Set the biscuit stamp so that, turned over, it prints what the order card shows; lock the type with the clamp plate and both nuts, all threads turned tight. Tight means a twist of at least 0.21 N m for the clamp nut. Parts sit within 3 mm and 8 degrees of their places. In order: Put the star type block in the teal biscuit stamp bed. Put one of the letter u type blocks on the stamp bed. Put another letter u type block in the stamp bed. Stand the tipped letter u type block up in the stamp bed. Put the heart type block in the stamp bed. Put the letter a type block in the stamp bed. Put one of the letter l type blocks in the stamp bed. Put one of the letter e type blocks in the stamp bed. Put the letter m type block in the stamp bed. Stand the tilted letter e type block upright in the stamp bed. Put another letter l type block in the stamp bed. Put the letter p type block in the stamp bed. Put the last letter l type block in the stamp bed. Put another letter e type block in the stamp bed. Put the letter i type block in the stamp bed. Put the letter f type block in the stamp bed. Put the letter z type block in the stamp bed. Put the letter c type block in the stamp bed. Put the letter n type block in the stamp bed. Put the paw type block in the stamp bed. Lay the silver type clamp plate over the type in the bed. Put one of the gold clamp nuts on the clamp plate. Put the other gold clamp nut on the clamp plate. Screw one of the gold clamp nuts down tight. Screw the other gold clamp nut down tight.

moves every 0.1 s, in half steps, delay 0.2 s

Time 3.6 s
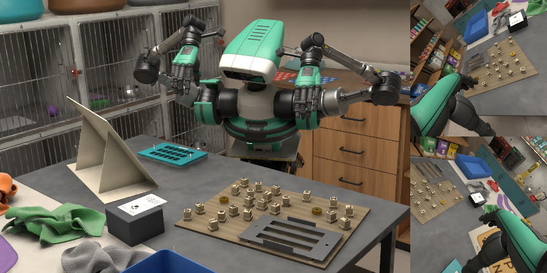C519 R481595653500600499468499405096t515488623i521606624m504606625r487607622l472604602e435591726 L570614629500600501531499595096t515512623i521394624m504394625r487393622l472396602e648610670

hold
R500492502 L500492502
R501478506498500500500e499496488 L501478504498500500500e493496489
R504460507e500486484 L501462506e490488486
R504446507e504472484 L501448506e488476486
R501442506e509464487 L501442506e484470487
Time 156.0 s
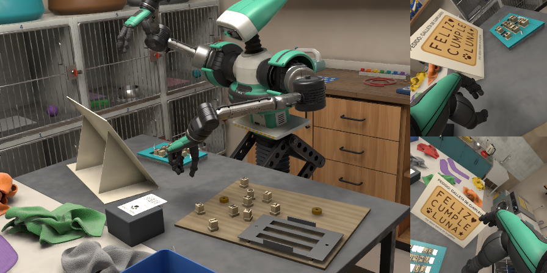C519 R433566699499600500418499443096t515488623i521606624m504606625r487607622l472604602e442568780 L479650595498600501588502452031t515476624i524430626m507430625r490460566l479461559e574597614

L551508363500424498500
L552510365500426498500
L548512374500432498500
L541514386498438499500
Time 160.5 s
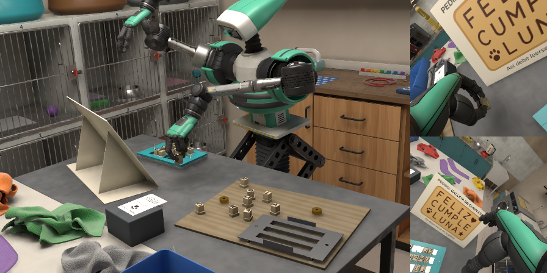C519 R433566699499600500418499443096t515488623i521606624m504606625r487607622l472604602e442568780 L466650642500600499575500566015t515469624i524439625m507439625r490457556l478458551e554585617

L456510635500488502500e374496565
L463512621500488502500e391506567
L471514594500492500500e419510556
L479516563502494500500e445510543
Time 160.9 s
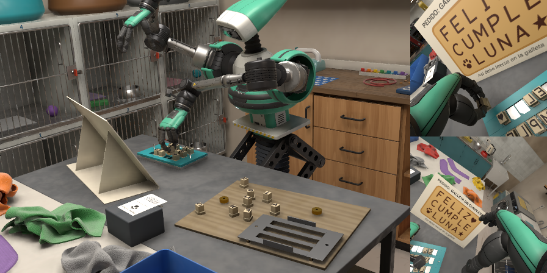C519 R433566699499600500418499443096t515488623i521606624m504606625r487607622l472604602e442568780 L457651667500600500569500573015t515469624i524439625m507439625r490457556l478458551e534583626

L490510532
L499504511
hold
hold
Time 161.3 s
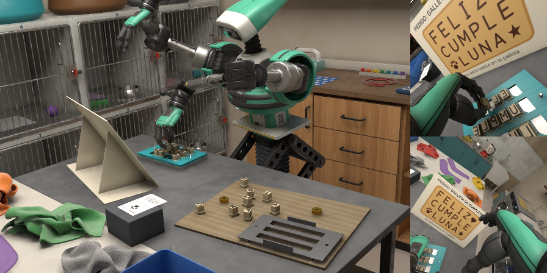C519 R433566699499600500418499443096t515488623i521606624m504606625r487607622l472604602e442568780 L453654681500600500565499576015t515469624i524439625m507439625r490457556l478458551e521585636

hold
L498500499499500502500
L497502497497502505500
L497512497497502505500
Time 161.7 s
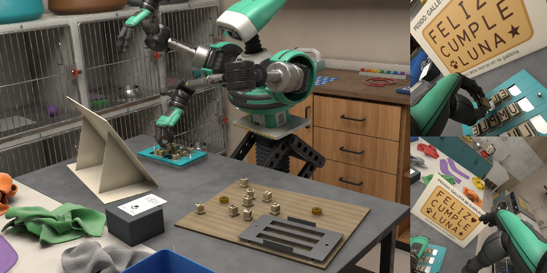C519 R433566699499600500418499443096t515488623i521606624m504606625r487607622l472604602e442568780 L453654681500600501565500576015t515469624i524439625m507439625r490457556l478458551e521585636

L500520498
L500526500
L500524500
L500522500
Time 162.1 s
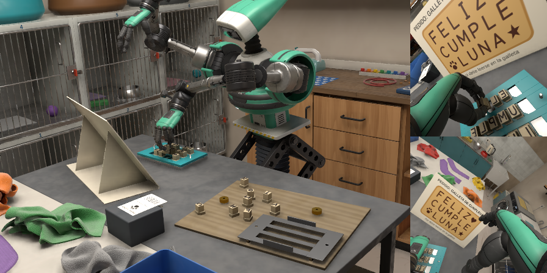C519 R433566699499600500418499443096t515488623i521606624m504606625r487607622l472604602e442568780 L452657681498600499566502575015t515469624i524439625m507439625r490457556l478458551e521587635

L500518502
hold
L502504500
hold
